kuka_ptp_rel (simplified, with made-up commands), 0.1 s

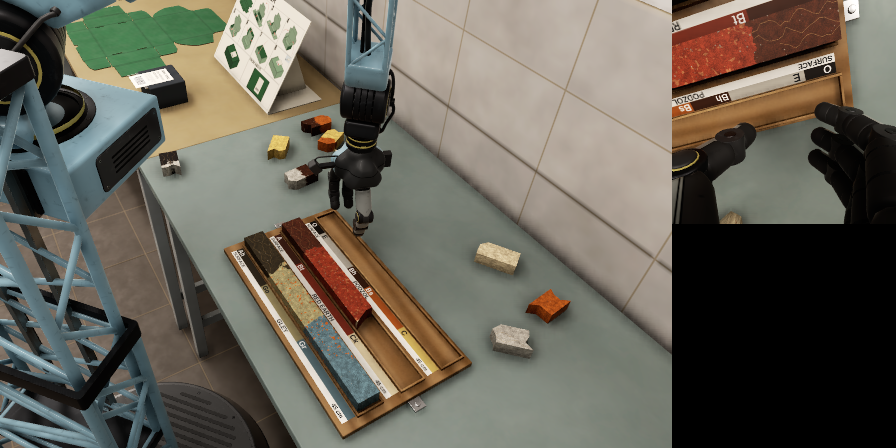R joints 54 56 11 119 -55 11 -24, 439 -354 91, 0 2 -100, 85 53 1, 62, tips 0 -44 176, 30 41 178, 0 41 178, -30 41 178. Torso joints 780. Base. Camera -418 -575 889, 70 21 -69, 33 -94 4

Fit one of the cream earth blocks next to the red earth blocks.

PTP_REL {A1 0.19, A2 1.07, A3 3.28, A4 -1.94, A5 -2.11, A6 3.08, A7 -6.81}
GRIP(62.5)
